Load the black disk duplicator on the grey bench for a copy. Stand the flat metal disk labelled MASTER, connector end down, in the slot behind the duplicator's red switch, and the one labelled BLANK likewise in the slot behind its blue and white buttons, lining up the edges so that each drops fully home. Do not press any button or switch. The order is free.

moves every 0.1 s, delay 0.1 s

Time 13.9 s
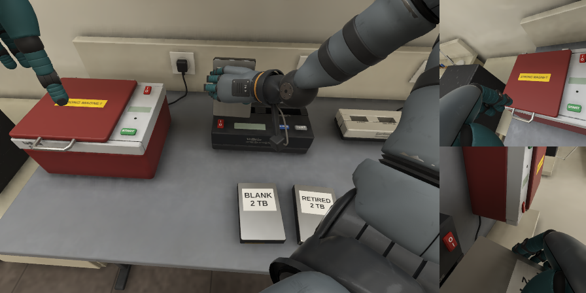C550 R510585370505551586400501505096t516490624i521602625m504602626r487602622l472598606e560502303 L446538313500600500566500425096t515512623i521394624m504394625r487393622l472396602e425509240

R509504520518500499500
R507506518516500500500t496552500r501492501
R506508515512500500500
R505509512508501500500
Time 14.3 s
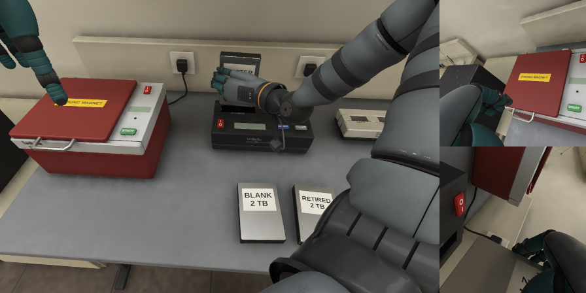C550 R514588381506527596400501506096t516490624i521602625m504602626r488602622l472598606e564516312 L446538313500600500566500425096t515512623i521394624m504394625r487393622l472396602e425509240

R503506508
hold
hold
hold
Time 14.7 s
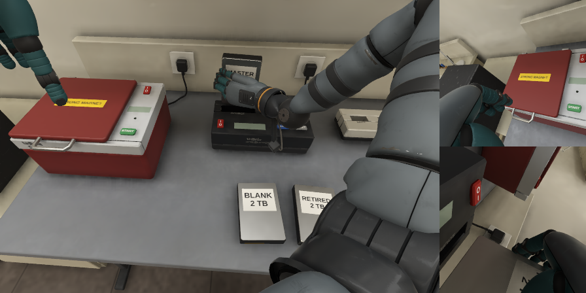C550 R515590383506524597400501506096t516490624i521602625m504602626r488602622l473598606e564519314 L446538313500600500566500425096t515512623i521394624m504394625r487393622l472396602e425509240

hold
R501500498500498500500
R501501497500496499500
R501502497499496499500
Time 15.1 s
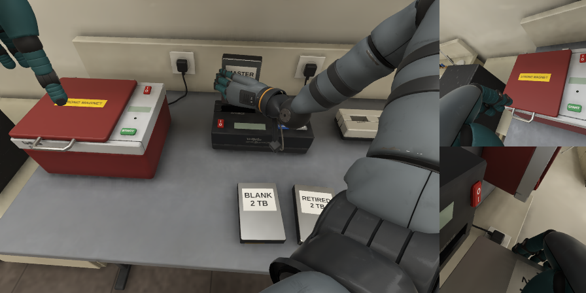C550 R515591383504525597400501504096t516490624i521602625m504602626r488602622l473598606e565519314 L446538313500600500566500425096t515512623i521394624m504394625r487393622l472396602e425509240

R500502497499496500500
R501502497499496500500
R501500497499497500500
hold
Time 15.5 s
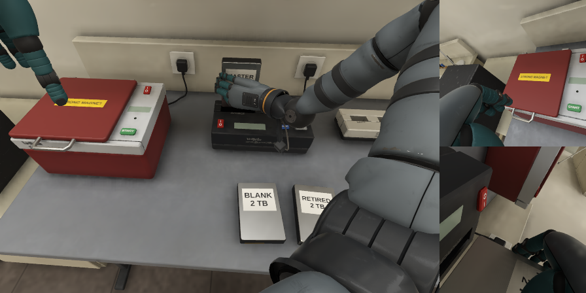C550 R515592383498527596400501498096t516490624i521602625m504602626r488602622l473598606e566520314 L446538313500600500566500425096t515512623i521394624m504394625r487393622l472396602e425509240

R500499498
hold
hold
R500501498500500500500t495552500i499478504m501484500l498501500
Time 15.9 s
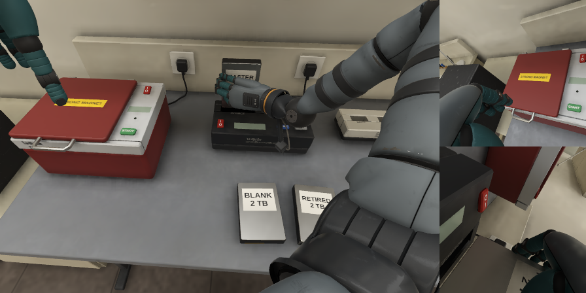C550 R515593383498527596400501498096t516490624i521602625m504602626r488602622l473598606e566520314 L446538313500600500566500425096t515512623i521394624m504394625r487393622l472396602e425509240

R501505498
R501506498l499499500
R500505498
R500504498i499478504l500501499
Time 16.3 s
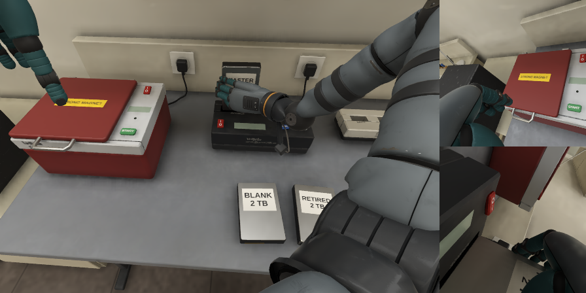C550 R515595383498528596400501498096t515490624i522602625m505602626r488602622l472598606e567522314 L446538313500600500566500425096t515512623i521394624m504394625r487393622l472396602e425509240

R500503498l500508496
R500501498
Rl500504498
Rl500498501
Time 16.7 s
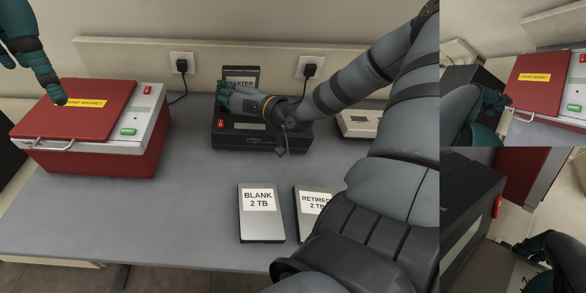C550 R515597383498528596400501498096t515490624i522602625m505602626r488602621l472603603e567525315 L446538313500600500566500425096t515512623i521394624m504394625r487393622l472396602e425509240

hold
R500499498
R500506498t497552500l500501499
R500513498
R500517498
R500517498t498552500l500502499
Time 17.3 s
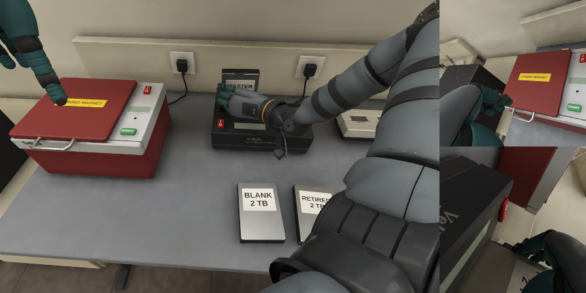C550 R515601383498528596400501498096t515490624i522602625m505602626r488602621l472603602e568528316 L446538313500600500566500425096t515512623i521394624m504394625r487393622l472396602e425509240

R500514498
R500509498t498539503i499484503m500488500r500493501
R500504498t499513503i500495502m500496501r500498501l500499500
Rt500499500i500501500m500501500r500501500
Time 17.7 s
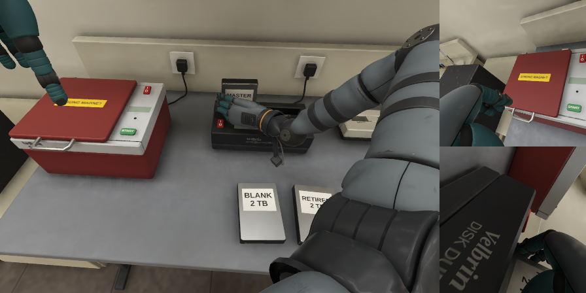C550 R515608383498528596400501498096t515490624i522602625m505602626r488602621l472605601e570536317 L446538313500600500566500425096t515512623i521394624m504394625r487393622l472396602e425509240

Rt499499500i500502500r500502500l500501500
Rt499500499i500502499m500502500r500503500l500502499
Rt499500499i500503499m500503499r500503500l500503498
Rt499495497i500508496m500507497r500506498l500504497
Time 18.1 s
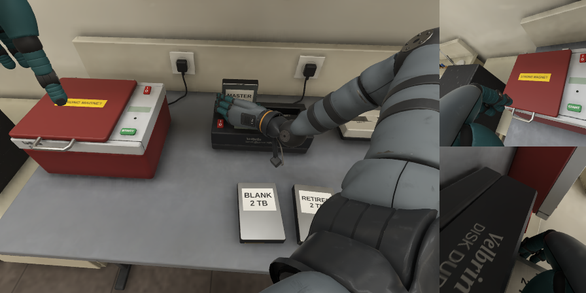C550 R515608383498527596400501498096t516487623i522603625m505604626r488604622l472606601e571537318 L446538313500600500566500425096t515512623i521394624m504394625r487393622l472396602e425509240

Ri500509496r500507497
Rt500497499i499506497m499504498r500505498l499504497
R501499498m499502499l500501499
R501499498
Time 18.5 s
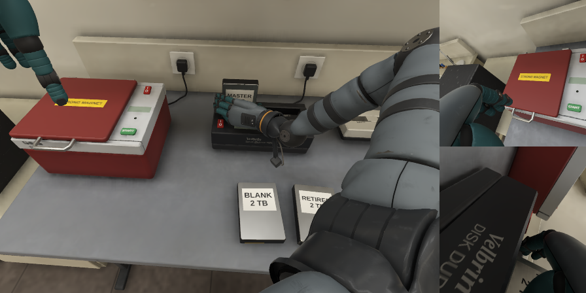C550 R515608383498527596400501498096t515482620i522607624m505610623r488612619l472608600e571537318 L446538313500600500566500425096t515512623i521394624m504394625r487393622l472396602e425509240

hold
R500499498
Rl499502498
hold
R500496493
R500490484l499504497
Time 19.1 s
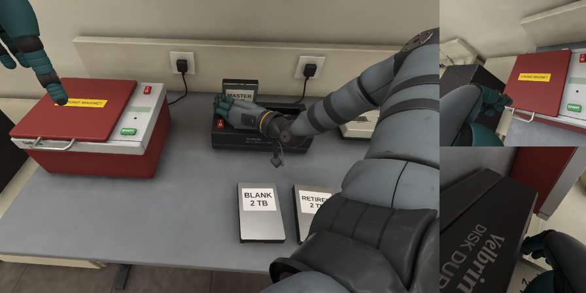C550 R515609383498527596400501498096t515483620i521607624m504611623r488612619l473605602e571537318 L446538313500600500566500425096t515512623i521394624m504394625r487393622l472396602e425509240

R499484474498500500500r499500500e493474497
R500481465494500500500e489463494
R501481462490500500500l499502498e488459490
R502484465485500500500
